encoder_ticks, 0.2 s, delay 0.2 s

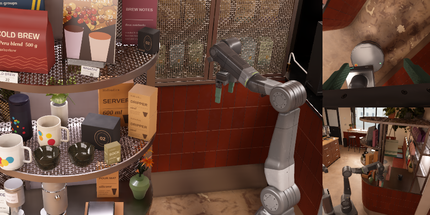R joints 17 14 61 0 106 -17, 437 -182 1279, 0 0 -100, 0 -100 0, 110. Torso joints 443. Camera -358 1574 2292, 47 -73 -50, -83 -56 4
2238,2203,2736,2048,3253,1857,110,443

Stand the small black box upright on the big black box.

2239,2203,2745,2048,3245,1857,110,487
